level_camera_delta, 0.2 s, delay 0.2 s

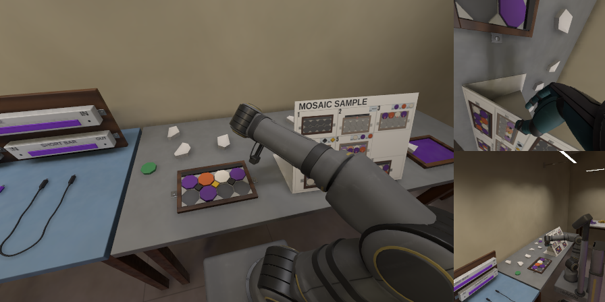R 193 354 380, 89 43 -11, -14 50 85, 16, tips 13 19 105, 13 59 106, 6 36 61. Base. Head -12 44. Camera 1345, 0 69 72, 100 0 0

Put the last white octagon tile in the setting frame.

R459500495500500500501t500500500i500500500m500501501
